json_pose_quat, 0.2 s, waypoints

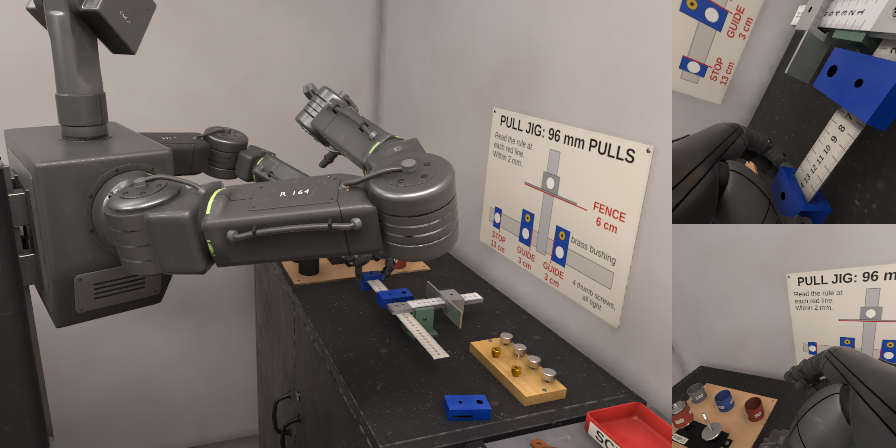R 493 -38 325, 20 72 -66, 97 -25 3, 81, tips 13 -10 103, 18 89 104, 3 90 105, -11 90 102, -24 88 86. L 588 1 59, 12 32 -94, -95 33 -1, 36, tips 13 -15 104, 19 -64 105, 5 -64 105, -8 -35 47, -18 -35 43. Base. Camera -132 -866 561, 55 77 -33, 81 -58 2
{"right": {"position": [0.493, -0.038, 0.325], "rotation": [0.242, -0.716, -0.565, -0.332], "gripper": 0.081, "thumb": [0.013, -0.010, 0.103], "index": [0.018, 0.089, 0.104], "middle": [0.003, 0.090, 0.105], "ring": [-0.011, 0.090, 0.102], "little": [-0.024, 0.088, 0.086]}, "left": {"position": [0.588, 0.001, 0.059], "rotation": [0.144, -0.572, 0.801, 0.099], "gripper": 0.036, "thumb": [0.013, -0.015, 0.104], "index": [0.019, -0.064, 0.105], "middle": [0.005, -0.064, 0.105], "ring": [-0.008, -0.035, 0.047], "little": [-0.018, -0.035, 0.043]}, "base": [0.000, 0.000, 0.000]}

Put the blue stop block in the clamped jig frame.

{"right": {"position": [0.493, -0.039, 0.325], "rotation": [0.241, -0.716, -0.565, -0.332]}, "left": {"position": [0.586, -0.008, 0.059], "rotation": [0.144, -0.573, 0.801, 0.099], "gripper": 0.021, "thumb": [0.016, -0.048, 0.093], "index": [0.018, -0.047, 0.101], "middle": [0.005, -0.047, 0.100], "ring": [-0.008, -0.034, 0.047], "little": [-0.018, -0.035, 0.042]}, "base": [0.000, 0.000, 0.001]}
